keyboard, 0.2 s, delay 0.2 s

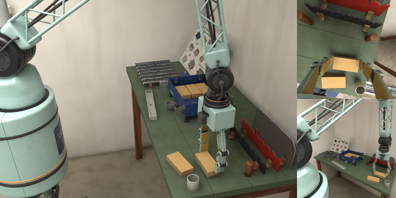R 217 745 870, 0 100 0, 31 0 -95, 109. Base. Camera 795, -1 49 87, 100 3 0

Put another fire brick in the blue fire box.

> a1 r25 w36 e1 x9
